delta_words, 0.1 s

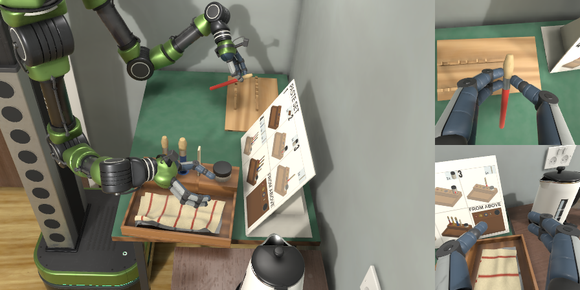R 0 830 748, 93 32 -17, -18 0 -98, 69, tips 0 -44 145, 12 42 147, -12 43 146. L 116 864 1327, 49 86 -14, -22 -3 -98, 9, tips 0 12 145, 12 -13 147, -12 -13 146. Base. Camera 1017, 2 67 74, 100 -3 0

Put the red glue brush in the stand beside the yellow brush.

R right 0 open 1t500499500i500500500m500500500 L left 43 up 19 near 58 tipnear 5 cw 5 tipright 9 close 9t500480490i500518492m500515493 B500500500
